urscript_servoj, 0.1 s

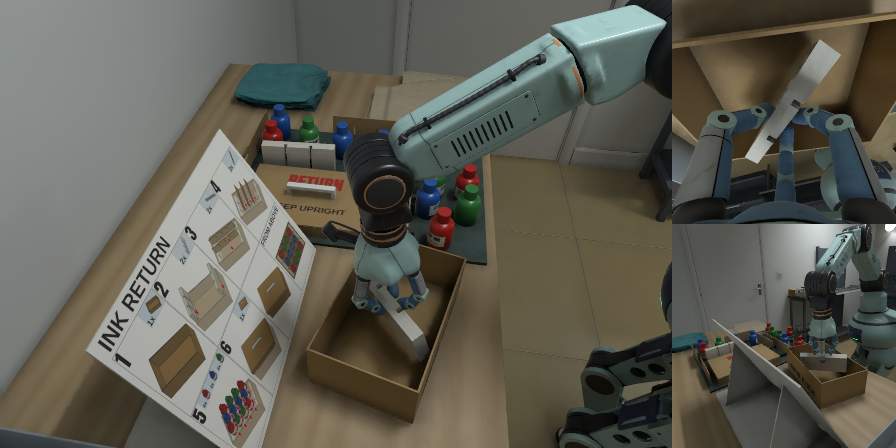R joints -41 50 65 -4 68 160, 449 398 103, -10 -8 -99, -44 -89 12, 19, tips 0 -21 146, 11 11 145, -11 11 144. Torso joints 297. Base. Camera 245 845 732, 41 -60 -69, -83 -55 -1
servoj([-0.7142, 0.8711, 1.1352, -0.0754, 1.1844, 2.7844])
rq_move(221)
set_thumb([0.000, -0.021, 0.146])
set_index([0.011, 0.011, 0.145])
set_middle([-0.011, 0.011, 0.144])
set_torso([0.297])
set_base([0.000, 0.000, 0.0000])

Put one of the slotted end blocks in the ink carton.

servoj([-0.7320, 0.8204, 1.2347, -0.0149, 1.0124, 2.6812])
rq_move(248)
set_thumb([0.000, -0.012, 0.143])
set_index([0.007, 0.004, 0.142])
set_middle([-0.008, 0.005, 0.141])
